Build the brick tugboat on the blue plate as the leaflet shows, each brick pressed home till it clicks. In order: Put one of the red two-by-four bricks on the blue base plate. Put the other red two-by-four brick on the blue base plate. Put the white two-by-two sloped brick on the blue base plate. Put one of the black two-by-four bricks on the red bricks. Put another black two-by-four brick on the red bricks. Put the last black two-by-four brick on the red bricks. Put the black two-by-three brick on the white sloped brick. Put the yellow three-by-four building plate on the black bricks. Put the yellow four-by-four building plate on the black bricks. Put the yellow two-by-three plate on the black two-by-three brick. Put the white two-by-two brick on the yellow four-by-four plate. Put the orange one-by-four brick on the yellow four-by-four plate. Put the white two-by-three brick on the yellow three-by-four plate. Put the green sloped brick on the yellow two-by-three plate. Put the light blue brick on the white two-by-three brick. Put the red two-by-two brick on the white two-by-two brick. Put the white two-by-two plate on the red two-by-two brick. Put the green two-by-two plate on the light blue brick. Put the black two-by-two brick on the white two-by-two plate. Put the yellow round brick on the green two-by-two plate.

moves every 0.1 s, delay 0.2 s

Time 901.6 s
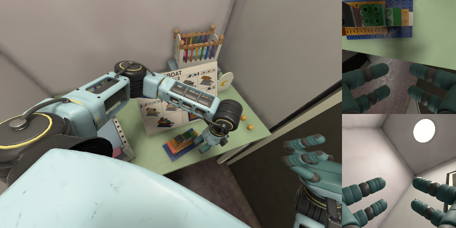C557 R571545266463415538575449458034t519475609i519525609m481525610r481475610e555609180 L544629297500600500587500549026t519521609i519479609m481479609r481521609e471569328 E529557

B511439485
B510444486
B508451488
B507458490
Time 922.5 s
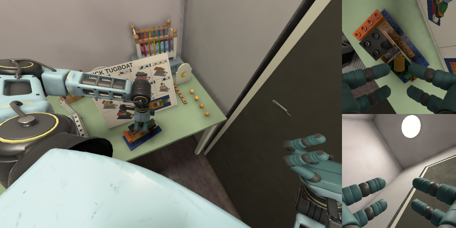C557 R571545266463415538575449458034t519475609i519525609m481525610r481475610e558609179 L473636325486599501508500600022t519519609i519481609m481481609r481519609e409558314 E529557

L500506500
L500504499
hold
hold
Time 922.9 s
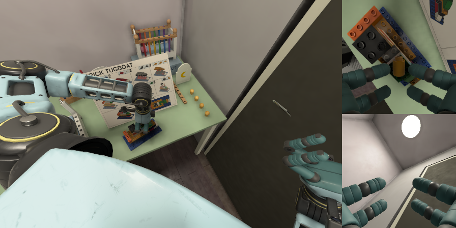C557 R571545266463415538575449458034t519475609i519525609m481525610r481475610e558609179 L473639325486599501508500600022t519519609i519481609m481481609r481519609e410559314 E529557

hold
Lt500495500i500505500m500505500r500495500
hold
Lt500497500m500505500r500495500
Lt500499499i500503498m500503498r500497498
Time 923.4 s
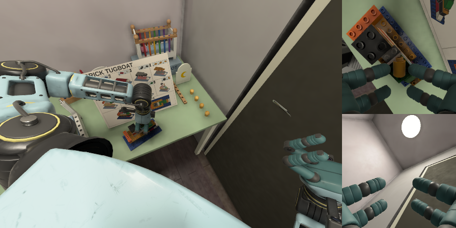C557 R571545266463415538575449458034t519475609i519525609m481525610r481475610e558609179 L473639325486599501508500600020t519518609i519482609m481482609r481518609e410559314 E529557

Lt500497497i500506495m500506495r500494495
Li500505496m500504496r500496496
L500500500t500496498i500506497m500504498r500495498
L500499500
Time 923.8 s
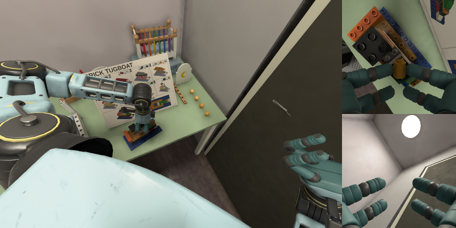C557 R571545266463415538575449458034t519475609i519525609m481525610r481475610e558609179 L473639325486599501508500600013t519515608i519486608m481487607r481513607e410559314 E529557

L500494500t500496499i500505498m500502500
L500488499
L500484499i500505498
L500483499i500504498m500499501r500501501
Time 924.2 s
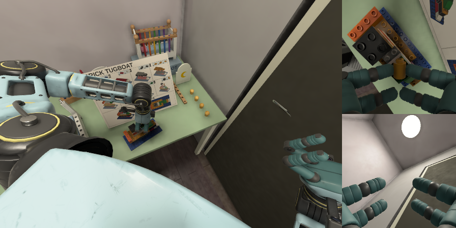C557 R571545266463415538575449458034t519475609i519525609m481525610r481475610e558609179 L473639325486599501508500600011t519514608i519487608m481491605r481508605e410559314 E529557

L500486500t500498499i500504499m500498502r500502502
Li500503499
Lm500498502r500502502
Lt500499500r500502501
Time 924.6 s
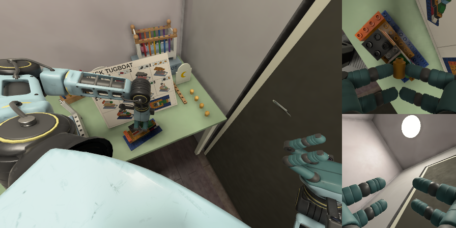C557 R571545266463415538575449458034t519475609i519525609m481525610r481475610e558610179 L473633325486599501508500600011t519514608i519486608m481491606r481509606e409557313 E529557

Li500503499m500498501
Li500502499
L501500499r500501500
L502494500500501500500
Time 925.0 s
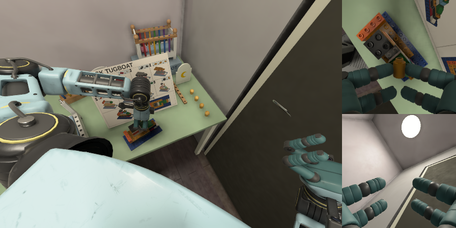C557 R571545266463415538575449458034t519475609i519525609m481525610r481475610e558609179 L473632325486599501508500600012t519514609i519486609m481489607r481511607e408557313 E529557

L506488501500503500500
L514493505500508499500
L525503509500514498500t500498499i500503498m500501500
L539519515499522496500t500497499i500504498r500499500
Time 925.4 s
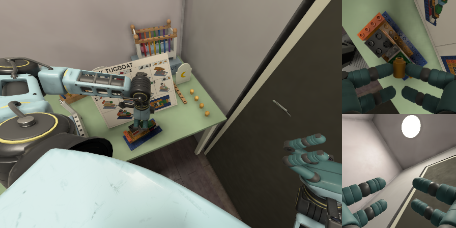C557 R571545266463415538575449458034t519475609i519525609m481525610r481475610e558609179 L474631325486599501509500600012t519514609i519486609m481488608r481511608e409556313 E529557

L551530519498529495500
L560539522498534494500m500501499e550523527
L564543523498536494500
L563542523498536494500t500498499i500503498m500499500
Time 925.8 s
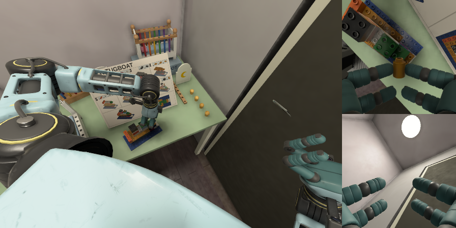C557 R571545266463415538575449458034t519475609i519525609m481525610r481475610e558609179 L484634330490599502529501596012t519514609i519486609m481489608r481511607e417561319 E529557

L559540522498534494500t500499499m500499501r500501500
L550537518498529495500i500502499r500501501
L539534514499523496500m500499501r500502501
L525531509499515497500
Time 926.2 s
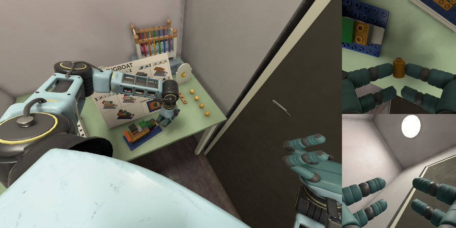C557 R571545266464415538575449458034t519475609i519525609m481525610r481475610e557609179 L505648337496600501564502577012t519514609i519486609m481489607r481511607e435569326 E529557

L514529505500508498500
L506524502i500503498r500499500
L501519500t500498499i500504498m500501499r500499499
L500513499
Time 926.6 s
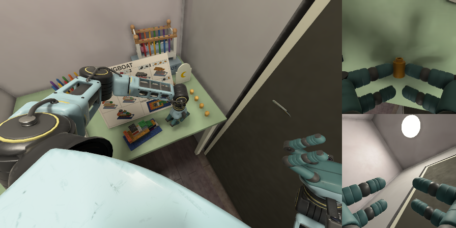C557 R571545266464415538575449458034t519475609i519525609m481525610r481475610e557609179 L515658341499600499579501562012t519514609i519486609m481488608r481512608e446574327 E529557

L499509500i500503498
Lt500499499i500501499m500500501
Lt500501500i500499500m500498501r500502501
Lt500503500i500497500m500496501r500504501
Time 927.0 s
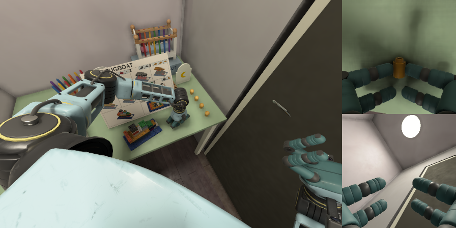C557 R571545266463415538575449458034t519475609i519525609m481525610r481475610e558609179 L516663341500600500579501561012t519514609i519486609m481489607r481511608e448576326 E529557

L500501499
hold
Lt500503500i500496500m500495500r500505500
Li500497500
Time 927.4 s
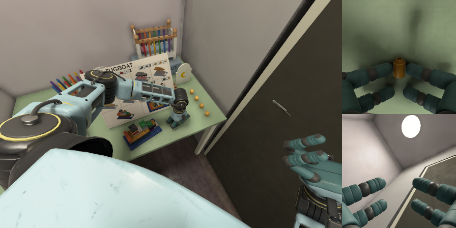C557 R571545266463415538575449458034t519475609i519525609m481525610r481475610e558609179 L516664341500600500579500561017t519516609i519484609m481486608r481514608e448576326 E529557

hold
Lt500501500r500502501
Lt500502500i500498500m500497501r500503501
hold
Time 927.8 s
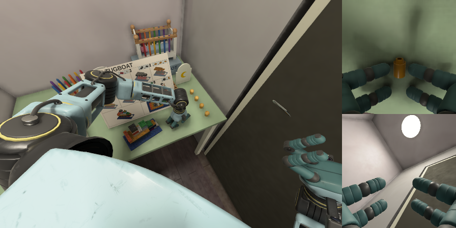C557 R571545266463415538575449458034t519475609i519525609m481525610r481475610e558609179 L516664341500600500579500561023t519519609i519480610m481481609r481519609e448577326 E529557

Lr500502500
L500496499m500499500
L499491500
L496486504
L493484508
L488486515
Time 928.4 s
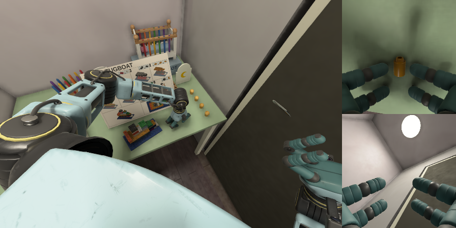C557 R571545266463415538575449458034t519475609i519525609m481525610r481475610e558609179 L516663341500600500579500561026t519521609i519479610m481479609r481521609e448576326 E529557

L485489518
L484494519
L487497516
L492499510
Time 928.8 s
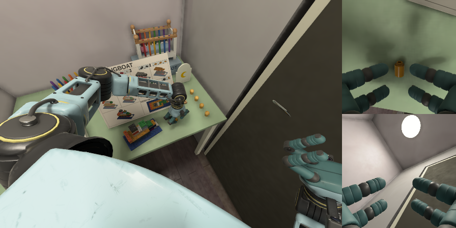C557 R571545266463415538575449458034t519475609i519525609m481525610r481475610e558609179 L513658345500600500579500561026t519521609i519479610m481479609r481521609e445573327 E529557

hold
hold
hold
hold
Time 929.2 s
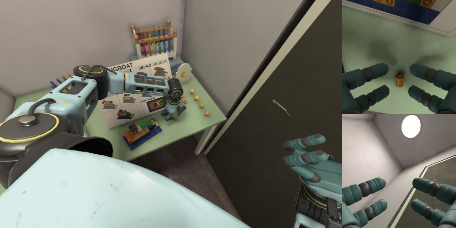C557 R571545266463415538575449458034t519475609i519525609m481525610r481475610e558609179 L509657349500600500579500561026t519521609i519479610m481479609r481521609e443572327 E529557

L500507499
L501512498500499500500
L501515498
L501515498
L500514499
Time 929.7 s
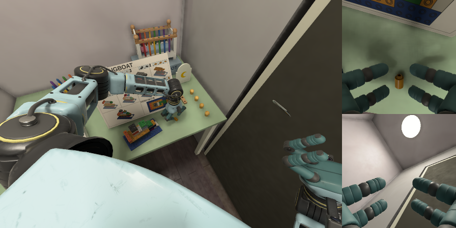C557 R571545266463415538575449458034t519475609i519525609m481525610r481475610e558609179 L510658349500600500579500561026t519521609i519479610m481479609r481521609e443573327 E529557

L500512499
hold
L500504500
hold
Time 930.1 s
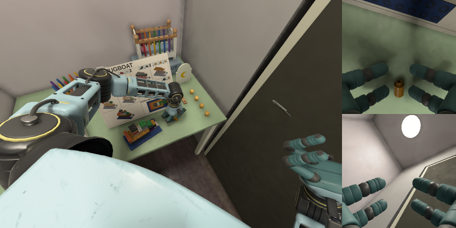C557 R571545266463415538575449458034t519475609i519525609m481525610r481475610e558609179 L510663349500600500579500562026t519521609i519479610m481479609r481521609e445575326 E529557

Lt500495500i500506499m500505500r500495500
hold
Lt500495500m500505500r500495500
Lt500495500i500505500m500505500r500495500
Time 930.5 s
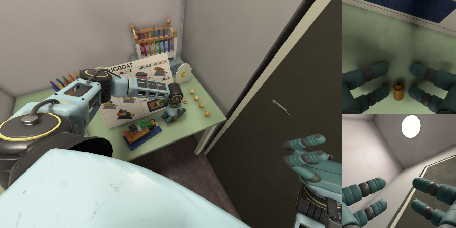C557 R571545266463415538575449458034t519475609i519525609m481525610r481475610e558609179 L510664349500600500578500562024t519520609i519480610m481479609r481521609e445575326 E529557

Lt500498499i500502499m500502499r500498499
Lt500494496i500509494m500509494r500491494
Lt500498499i500503498m500503498r500497498
Lt500495497i500507496m500509495r500492495
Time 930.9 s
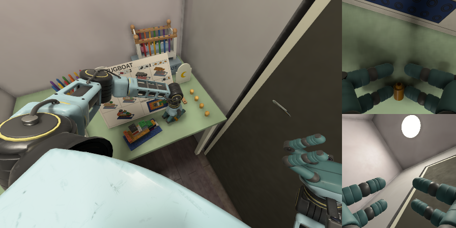C557 R571545266463415538575449458034t519475609i519525609m481525610r481475610e558609179 L510664349500600500579500562012t519514609i519486609m481485609r481515609e445575326 E529557

L500500499501500501500t500494496i500509494m500512491r500488492
L500498499506500505500t500502502i500497503m500501501r500499501
L500496498512500510500i500494505m500500502r500500502
L500494498517500513500
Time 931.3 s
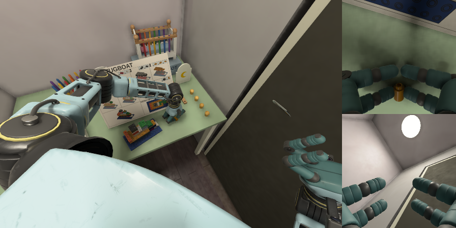C557 R571545266463415538575449458034t519475609i519525609m481525610r481475610e558609179 L510664349500600500578500562000t519508605i519493604m481487608r481513607e445575326 E529557

L501494498519500515500
L502494498520500515500m500502500r500498500
L503494498520500515500
L503495497520500515500m500502499
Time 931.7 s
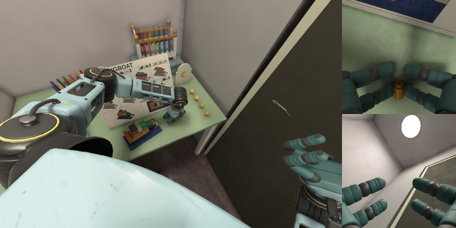C557 R571545266463415538575449458034t519475609i519525609m481525610r481475610e558609179 L509662349487598515578501562008t519512609i519488609m481486610r481514610e449575327 E529557

L502495496520500516500m500503498r500497499
L502496496519500516500
L503496496519500516500e536505494
L504496495519500515500m500503498r500497498e537506491
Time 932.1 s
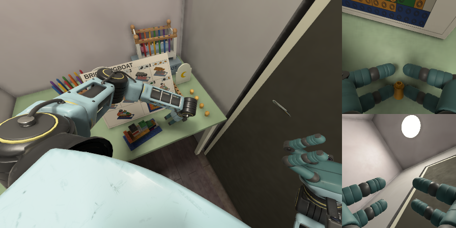C557 R571545266463415538575449458034t519475609i519525609m481525610r481475610e558609179 L510660349471589536578500562009t519512609i519487609m481486610r481514610e458576327 E529557

L503496495520500515500e540504490
L504497495520500515500e542504487
L503497495520500516500e543504484
L504497495519500516500m500504497r500496497e543506480
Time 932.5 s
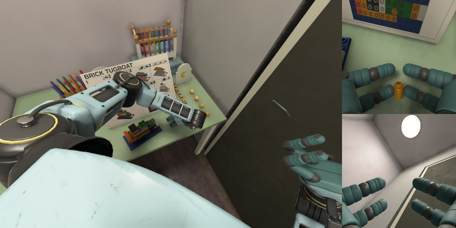C557 R571545266463415538575449458034t519475609i519525609m481525610r481475610e557609179 L511658348457573553578500562009t519513609i519487609m481486610r481514610e469578324 E529557

L504498495519500515500e539510476
L504499496518500514500
L503501496516500512500
L503502496511500508500
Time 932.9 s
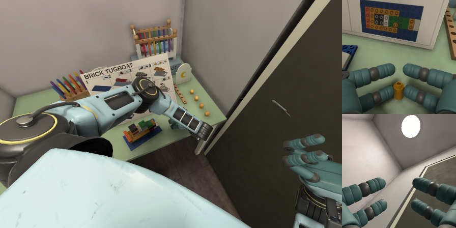C557 R571545266464415538575449458034t519475609i519525609m481525610r481475610e557609179 L511656347446551567578501562009t519513609i519487609m481487610r481513610e483580319 E529557

L502502496
L501503497
L500503498m500505497
hold
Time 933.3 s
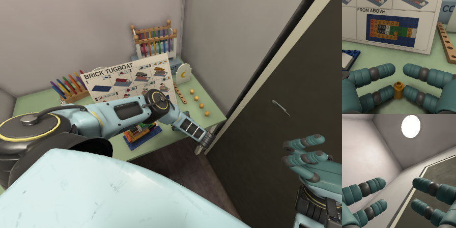C557 R571545266464415538575449458034t519475609i519525609m481525610r481475610e557609179 L512656346441535573578500562009t519513609i519487609m481486609r481513609e490584311 E529557

hold
L500502499
hold
hold
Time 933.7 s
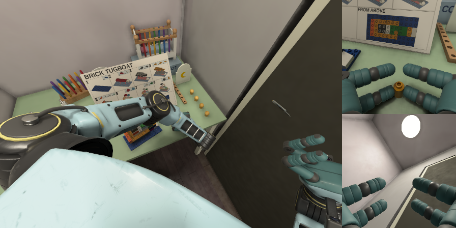C557 R571545266463415538575449458034t519475609i519525609m481525610r481475610e557609179 L513656345441534574578500562009t519513609i519487609m481487609r481513609e490585311 E529557

Lr500496497
Lt500509500i500491500m500496498r500505498
Lm500494498r500506498
Lm500493499r500507499
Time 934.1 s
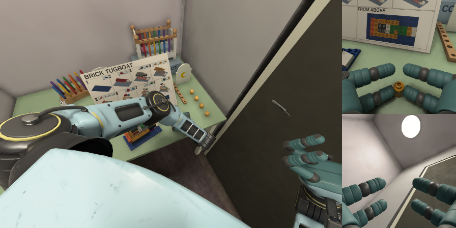C557 R571545266463415538575449458034t519475609i519525609m481525610r481475610e557609179 L513657345441534574578500562009t519513609i519487609m481487609r481513609e490585311 E529557

Lm500494501r500505501
hold
hold
Lm500499501r500501501
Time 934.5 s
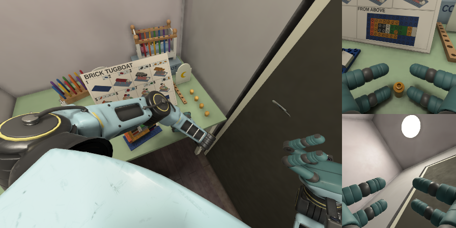C557 R571545266463415538575449458034t519475609i519525609m481525610r481475610e557609179 L513657345441534573578500562026t519521609i519479609m481480608r481520608e490585310 E529557

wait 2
L500497499496500497500t500499500i500501500m500501500
L501493498492500494500
L502492497486500489500
L502494496483500486500
